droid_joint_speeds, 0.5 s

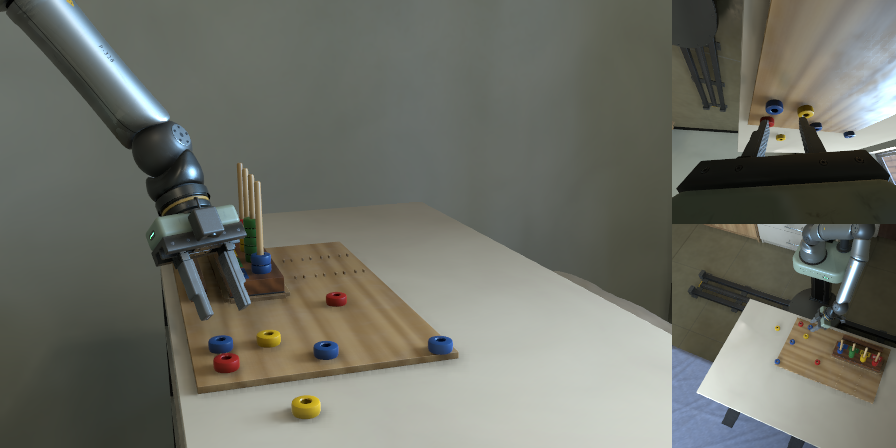R joints -71 49 -41 117 -11 34 116, 446 157 61, 24 -55 -80, 92 39 1, 42. Torso joints 517. Base. Camera 352 -701 371, 26 93 -24, 96 -27 -2

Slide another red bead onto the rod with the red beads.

[0.23, 0.06, -0.03, 0.09, 0.15, -0.02, 0.05, 0.61, 0.000, 0.000, 0.000, 0.000]
